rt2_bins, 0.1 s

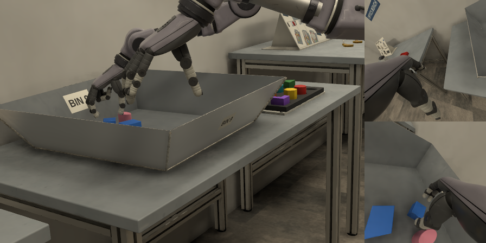R 630 -223 784, 0 0 -100, 100 4 0, 55, tips 15 11 125, 24 82 126, 5 81 126, -11 40 66, -27 38 59. L 487 386 956, 0 0 -100, -100 0 0, 96, tips 15 12 123, 26 -105 124, 5 -106 125, -16 -106 122, -40 -102 103. Base. Camera 522 1306 1149, -7 -96 -26, -99 9 -6

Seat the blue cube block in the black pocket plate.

0 128 128 120 128 128 128 130 128 129 128 128 125 128 128 125 128 128 128 128 128 128 128 128 128 128 128 128 128 0 128 128 128 128 128 128 128 128 128 128 128 128 128 128 128 128 128 128
